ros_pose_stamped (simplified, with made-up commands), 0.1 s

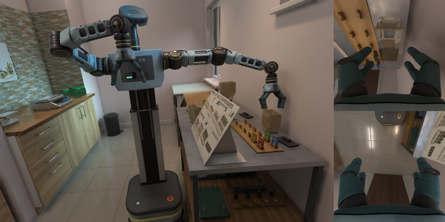R 411 -18 403, 0 0 -100, 0 100 0, 112, tips 19 -66 131, 19 66 131, -19 66 131, -19 -66 131. L 279 757 160, 25 -4 -97, 17 99 0, 74, tips 19 45 131, 19 -45 131, -19 -45 131, -19 45 131. Base. Camera 1191 82 494, -95 7 -30, 10 99 -9
right_pose: {position: {x: 0.4110, y: -0.0176, z: 0.4032}, orientation: {x: 0.000, y: -1.000, z: 0.001, w: 0.001}}
right_gripper: {position: 0.1117}
right_thumb: {thumb_x: 0.0186, thumb_y: -0.0659, thumb_z: 0.1311}
right_index: {index_x: 0.0186, index_y: 0.0657, index_z: 0.1312}
right_middle: {middle_x: -0.0186, middle_y: 0.0657, middle_z: 0.1312}
right_ring: {ring_x: -0.0186, ring_y: -0.0657, ring_z: 0.1312}
left_pose: {position: {x: 0.2786, y: 0.7574, z: 0.1598}, orientation: {x: 0.083, y: 0.988, z: -0.011, w: 0.129}}
left_gripper: {position: 0.0739}
left_thumb: {thumb_x: 0.0186, thumb_y: 0.0453, thumb_z: 0.1313}
left_index: {index_x: 0.0186, index_y: -0.0449, index_z: 0.1311}
left_middle: {middle_x: -0.0186, middle_y: -0.0446, middle_z: 0.1310}
left_ring: {ring_x: -0.0186, ring_y: 0.0445, ring_z: 0.1311}
base: {forward: 0.0000, left: 0.0000, turn_left: 0.000}

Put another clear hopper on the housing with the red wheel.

right_pose: {position: {x: 0.4111, y: -0.0174, z: 0.4031}, orientation: {x: 0.000, y: -1.000, z: 0.001, w: 0.001}}
left_pose: {position: {x: 0.2785, y: 0.7571, z: 0.1329}, orientation: {x: 0.085, y: 0.988, z: -0.011, w: 0.129}}
left_gripper: {position: 0.0721}
left_thumb: {thumb_x: 0.0186, thumb_y: 0.0423, thumb_z: 0.1312}
left_index: {index_x: 0.0186, index_y: -0.0419, index_z: 0.1311}
left_middle: {middle_x: -0.0186, middle_y: -0.0417, middle_z: 0.1310}
left_ring: {ring_x: -0.0186, ring_y: 0.0417, ring_z: 0.1311}
base: {forward: 0.0002, left: 0.0000, turn_left: 0.000}
